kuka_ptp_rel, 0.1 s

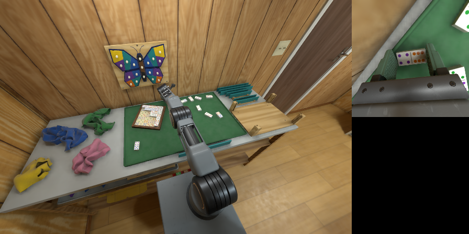R joints -3 77 30 -24 53 53, 776 -23 36, 38 -30 -87, -63 -78 0, 56. Torso joints 483. Base. Camera 16 144 689, 64 -19 -75, -28 -96 0

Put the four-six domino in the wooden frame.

PTP_REL {A1 0.00, A2 -0.83, A3 0.40, A4 0.13, A5 0.39, A6 -0.21}
GRIP(48.6)
